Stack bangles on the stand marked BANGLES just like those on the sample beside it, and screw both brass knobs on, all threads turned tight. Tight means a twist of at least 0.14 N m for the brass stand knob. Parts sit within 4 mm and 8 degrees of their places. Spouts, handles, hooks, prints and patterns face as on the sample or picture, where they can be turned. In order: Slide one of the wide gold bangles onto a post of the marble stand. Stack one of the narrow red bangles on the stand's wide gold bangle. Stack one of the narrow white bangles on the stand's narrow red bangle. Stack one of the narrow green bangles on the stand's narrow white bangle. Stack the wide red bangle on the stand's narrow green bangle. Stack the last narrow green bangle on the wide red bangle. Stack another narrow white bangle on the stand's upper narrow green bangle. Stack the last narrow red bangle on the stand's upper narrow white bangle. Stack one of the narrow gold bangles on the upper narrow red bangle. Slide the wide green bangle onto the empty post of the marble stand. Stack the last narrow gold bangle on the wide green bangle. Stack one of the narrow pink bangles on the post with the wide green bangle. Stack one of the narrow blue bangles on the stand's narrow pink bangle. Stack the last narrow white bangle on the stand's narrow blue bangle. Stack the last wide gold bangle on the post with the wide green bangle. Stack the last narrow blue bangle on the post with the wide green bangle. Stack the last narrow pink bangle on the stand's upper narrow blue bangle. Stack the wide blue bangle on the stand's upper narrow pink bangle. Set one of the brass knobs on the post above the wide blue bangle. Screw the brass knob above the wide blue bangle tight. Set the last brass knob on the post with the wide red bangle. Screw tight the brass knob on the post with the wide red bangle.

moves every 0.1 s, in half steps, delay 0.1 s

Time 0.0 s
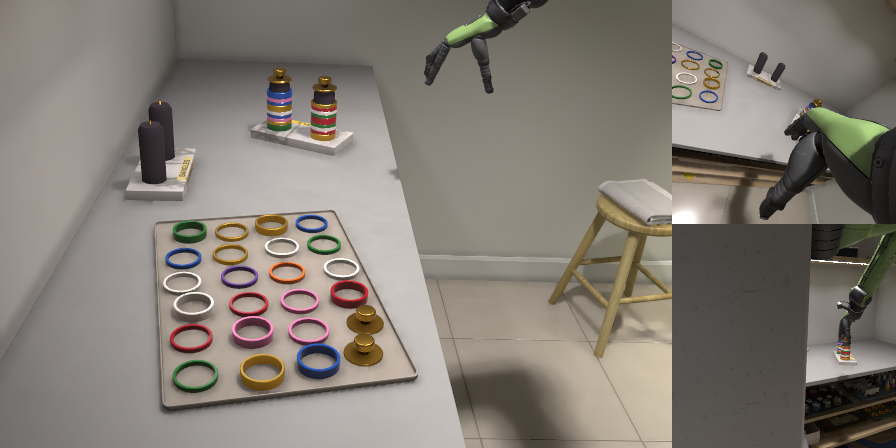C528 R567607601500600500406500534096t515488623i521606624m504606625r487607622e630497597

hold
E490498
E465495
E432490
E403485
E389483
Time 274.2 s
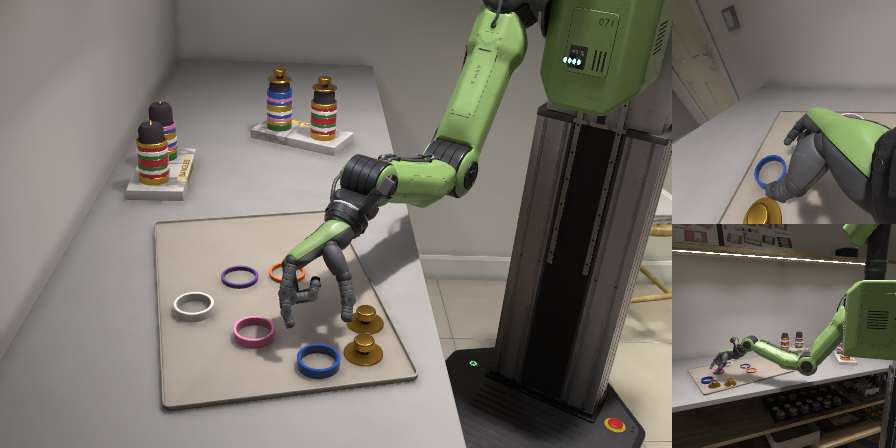C528 R503649460516574434403500476042t515508624i515587626m506543574r490540566e559633558

R494524472500498500500t500501500i500499500m500500501r500500501
R496530481t500502500i500498500m500500499r500500499
R498528491t500499500i500500499m500500501r500500501
R500524498
R500520502i500501500
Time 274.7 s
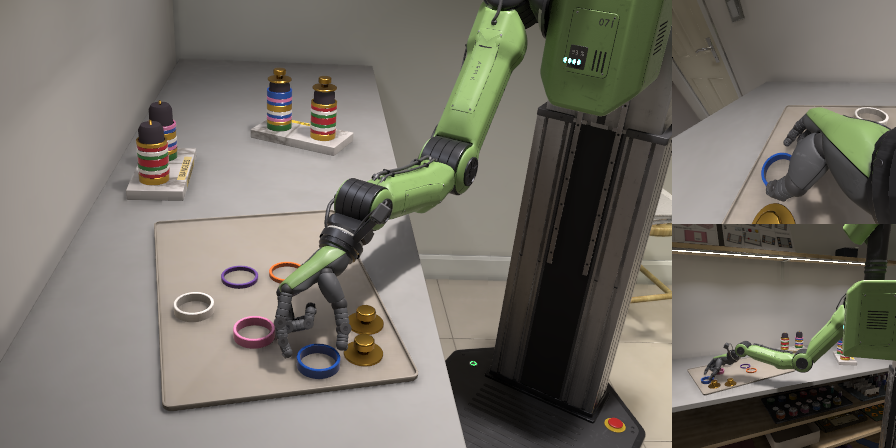C528 R502656454517574435403500474040t515509624i515585625m506544573r490540565e558630553

R500518502t499500500
R500514502
R500504500
hold
hold
Rt500504500i500495500
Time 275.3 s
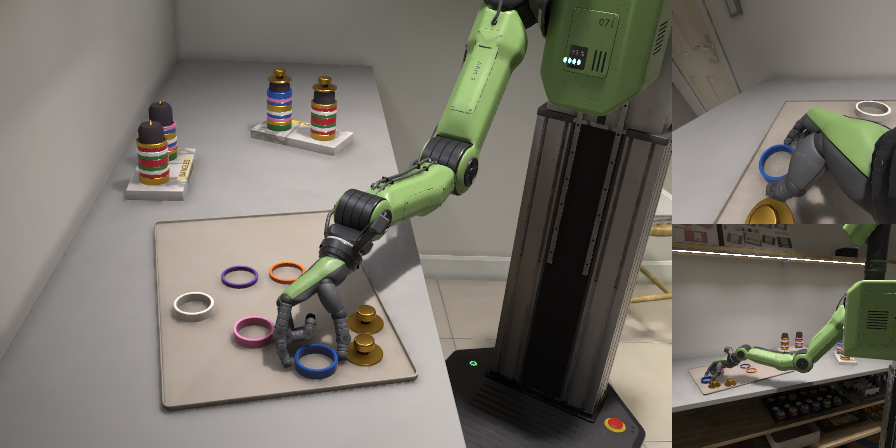C528 R502660454517574435403500475042t515508624i515586625m506544574r490540566e558630554

hold
Rt500504500i500495500
Rt500499500i500499500
Rt500503500i500496500m500500499r500500499
Rt500504500m500500497r500500497
Rt500505500
Ri501496500m500500497r500500497
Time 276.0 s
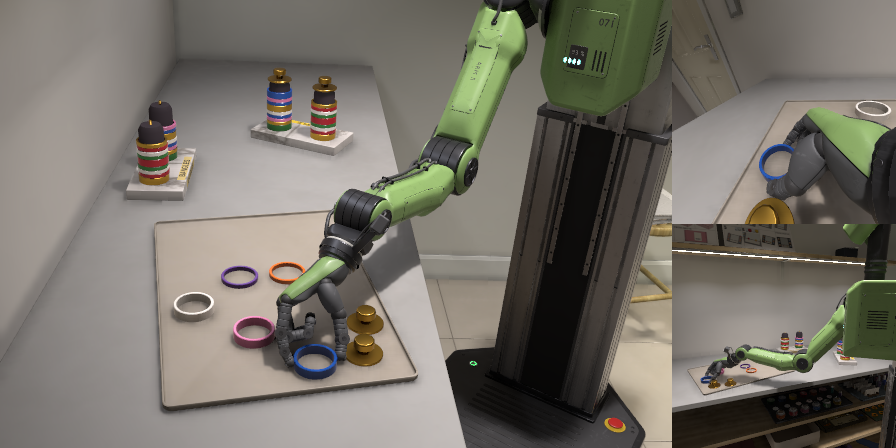C528 R502660454517574435403500475037t515510625i515581625m506544572r490540564e558630554

Rm500500497r500501498
Rr500501498
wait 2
R500480500
R497460503
R484448525499508498500
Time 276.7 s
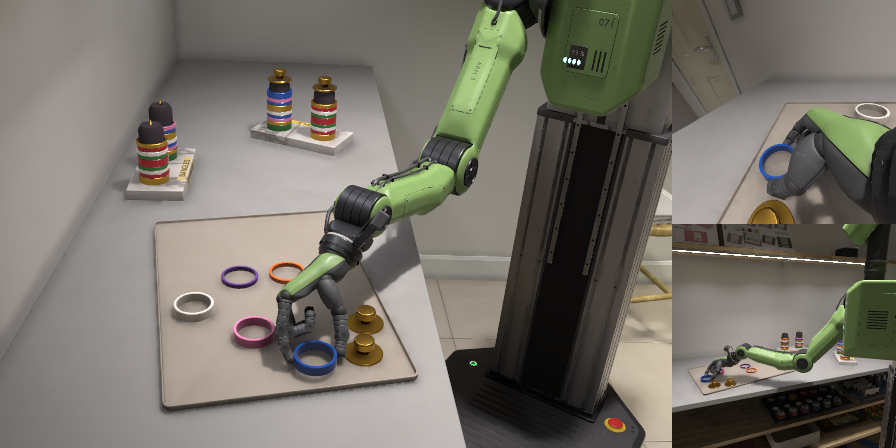C528 R502657454517574435403500475037t515511625i516581626m506544569r490541561e558630554

R470448548496516493500
R457454568497520493500
R450460581499522496500
R447466586500522498500
R447470586502522500500
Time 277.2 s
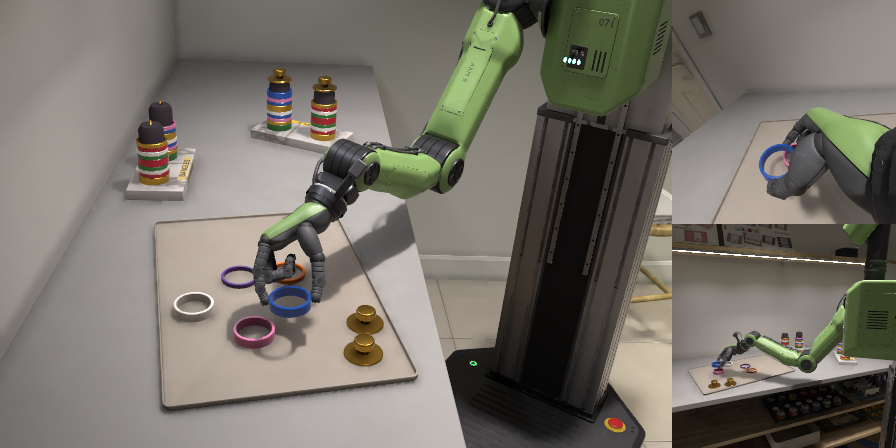C528 R491644470509572431400504491037t515511625i516581626m506544569r490541561e553633562

R447474586502522500500
R449476587504524499500
R449474587504524499500
R448474589504526501500
R450474591504528501500
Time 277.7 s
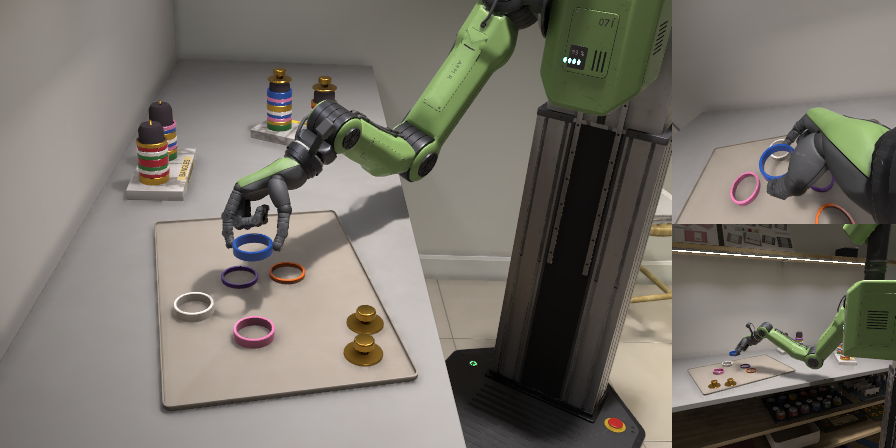C528 R476637494494574433401504514037t515511625i516581626m506544569r490541561e543634577

R450474589504528499500
R450476589504530499500
R450476589504530501500
R452476591504532501500t501505500i499496500m500500499
R454476592504534499500
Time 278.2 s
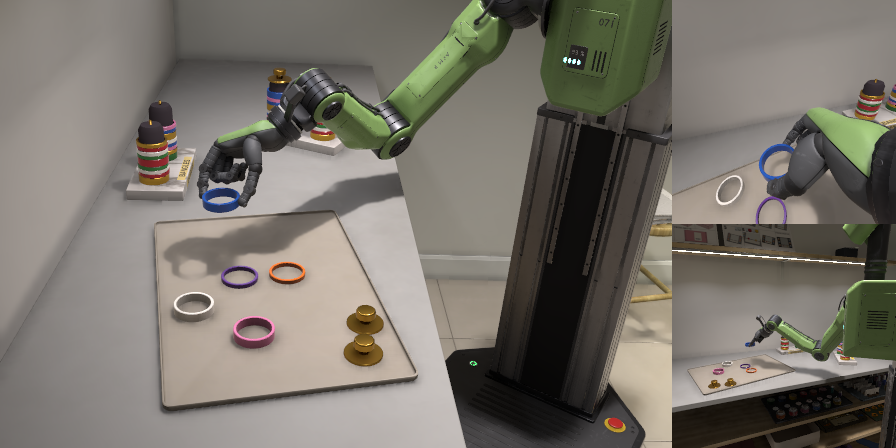C528 R462630519476576439409503541037t515511625i516581626m506544569r490541561e533630593

R454476590504534499500
R454476590504536501500
R456476590502536500500
R458478591501536502500
R461478589503536503500
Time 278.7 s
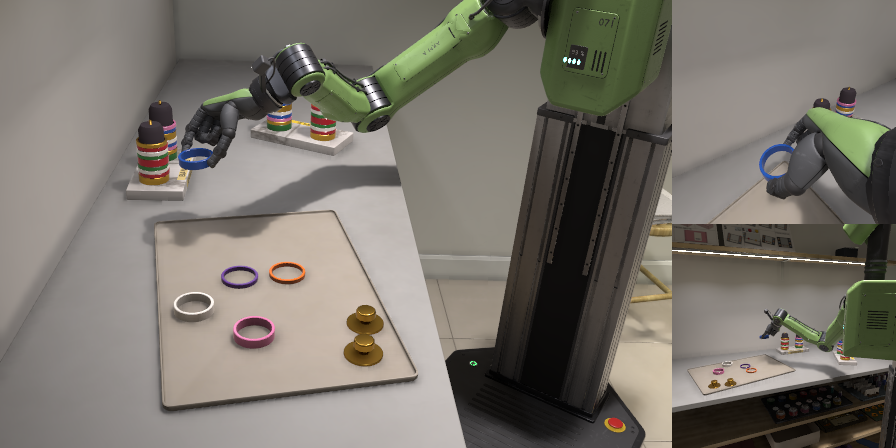C528 R449624544457577453427502569036t516511625i514581626m506544568r490541561e524621605

R461480587504536501500
R463480586501536502500
R463482588501536502500
R465484588501536502500
R465484586501536502500
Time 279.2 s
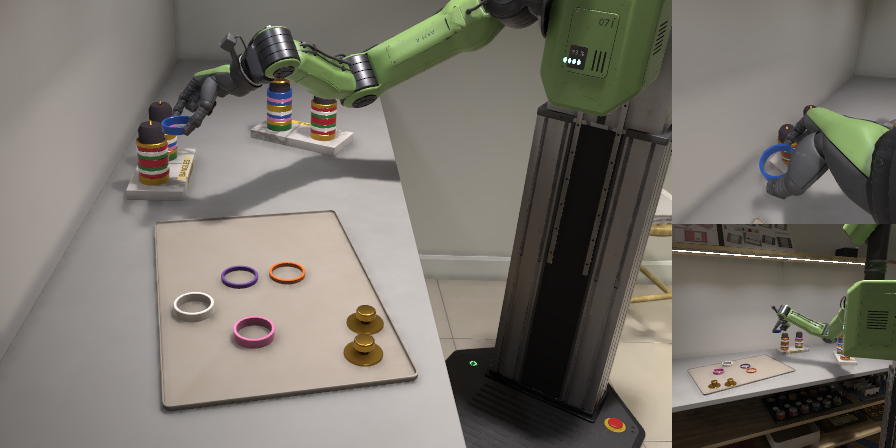C528 R438619569443577471455499589036t516511625i514581626m506544568r490541561e518612614

R467488589501536502500
R466492591500536502500
R466498593500538502500
R467502595500536502500t499504500i501495500
R468508591499534504500
